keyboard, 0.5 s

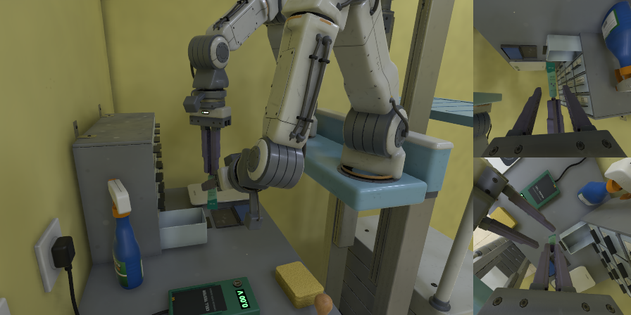R -55 222 606, 0 100 0, -91 0 42, 8. L -40 250 578, -39 48 79, -90 0 -44, 44. Camera 461, 0 31 95, 100 -1 0

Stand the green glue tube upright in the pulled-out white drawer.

R> a42 f38 w44 i2 q5 j1 x7 L> d14 s30
